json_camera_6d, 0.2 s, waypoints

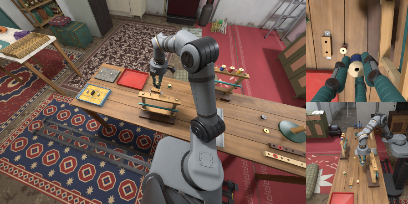R 33 -122 756, 0 51 86, 46 76 -45, 27. Base. Camera 854, 0 -52 -86
{"arm": {"position": [0.033, -0.122, 0.756], "rotation": [0.886, -0.396, 0.242, 0.464, 0.761, -0.453], "gripper": 0.027}, "base": [0.000, 0.000, 0.000]}

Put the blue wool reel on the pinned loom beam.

{"arm": {"position": [0.020, -0.122, 0.704], "rotation": [0.885, -0.398, 0.241, 0.465, 0.755, -0.463], "gripper": 0.019}, "base": [0.000, 0.000, 0.000]}
